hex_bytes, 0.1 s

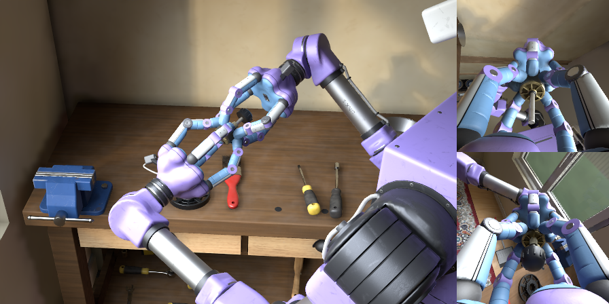R 9 753 1137, -70 36 -62, -60 17 78, 39, tips 0 -27 178, 28 0 179, 0 31 179, -30 0 179. L -5 759 1127, 70 -35 62, -69 -54 48, 37, tips 0 28 177, 29 1 177, 0 -29 177, -28 0 177. Camera 1066, 0 58 81, 100 0 0

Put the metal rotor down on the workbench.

800800800800800800E278008127F57EB7FE7F58007E67F18128087EB800800800800800800E2E800800800800800800800800800800800800
